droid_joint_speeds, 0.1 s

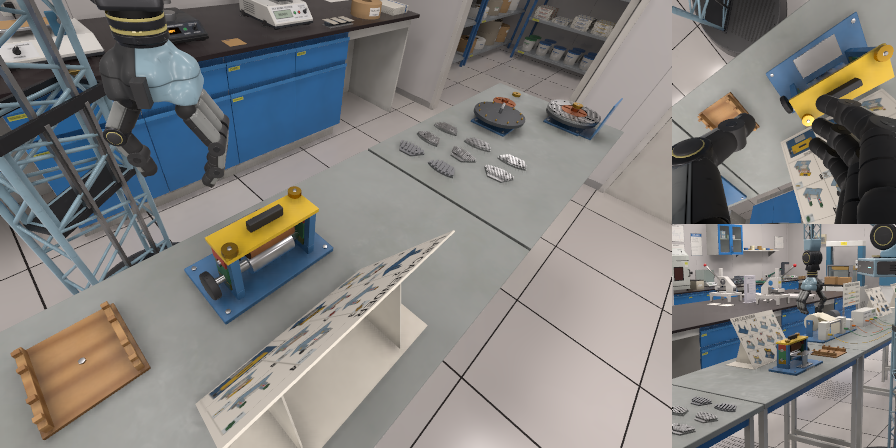R joints 29 39 0 141 29 -1 -78, 401 -193 306, 0 -1 -100, 94 35 0, 69, tips 0 -47 176, 30 45 178, 0 45 178, -30 45 178. Torso joints 884. Camera 700 -562 626, -8 70 -71, 97 20 9

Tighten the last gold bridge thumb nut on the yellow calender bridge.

done
